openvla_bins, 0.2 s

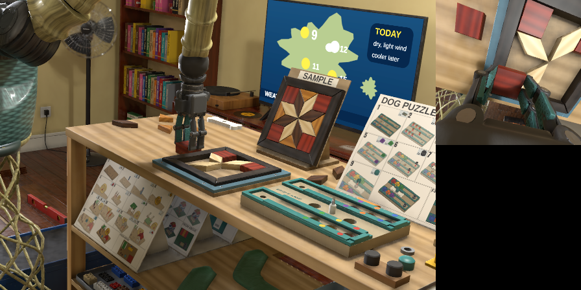R -84 -12 1803, -7 95 29, 64 26 -72, 54. Base. Camera 1486, 7 -96 -28

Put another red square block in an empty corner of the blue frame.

130 139 123 128 128 128 100 128 128 128
